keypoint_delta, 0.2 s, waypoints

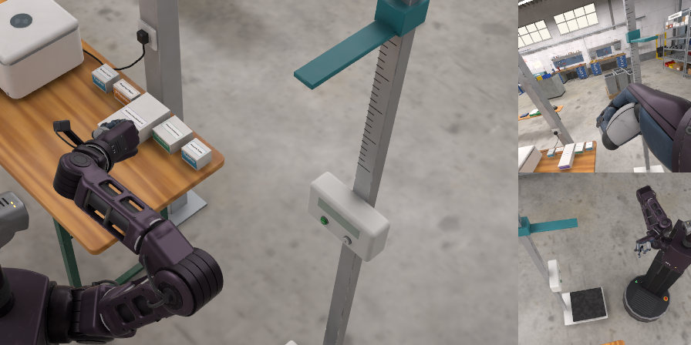R -227 1193 1080, -28 54 80, 92 -10 39, 0, tips 20 37 67, 14 41 105, 5 37 63, -8 34 56, -18 32 50. Camera 2769, 3 77 63, 100 -4 0

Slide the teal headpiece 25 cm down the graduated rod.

R537467509520514497520510496t499500500i499499499m500500500r500500501l500500500
